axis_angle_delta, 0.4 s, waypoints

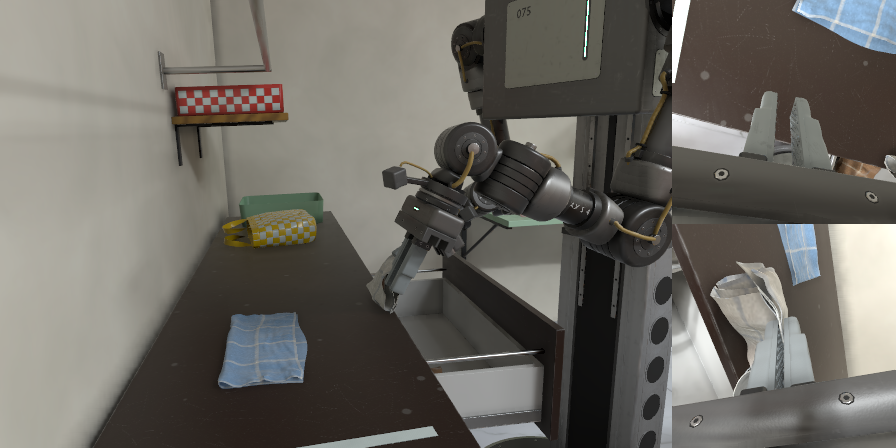R 398 -104 906, 87 -13 -48, 46 -17 87, 3. L 546 114 940, 44 -15 -88, -24 -97 4, 14. Base. Camera 896 662 1162, -41 -89 -20, -90 43 -4

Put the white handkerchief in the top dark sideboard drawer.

right position: -9.0 -13.3 -0.1; rotation: 0.37 0.89 -0.27 18.8; gripper: 0.4
left position: 0.0 0.0 0.0
base: 0.0 0.0 0.0
